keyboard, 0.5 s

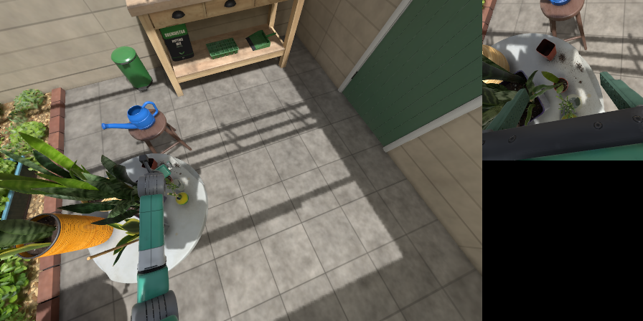R -379 694 217, -40 79 47, 77 1 64, 110. Camera 1522, 0 93 36, 100 0 0

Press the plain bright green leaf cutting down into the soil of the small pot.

> d8 f10 s10 k4 e8 l3
